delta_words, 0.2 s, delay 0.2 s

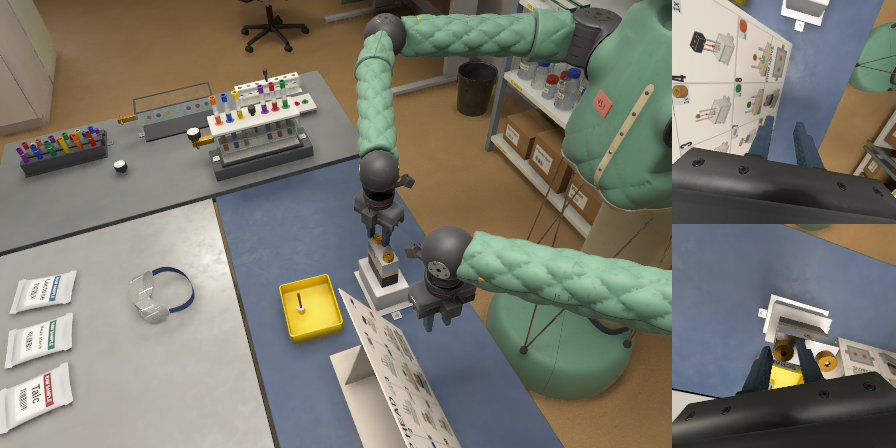R 46 885 782, -1 100 0, 75 0 -66, 33. L 142 825 505, 0 100 0, 94 0 33, 29. Camera 1863, -5 73 68, 100 6 0

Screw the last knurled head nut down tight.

R left 1 down 1 tipaway 0 close 33 L right 0 tipaway 0
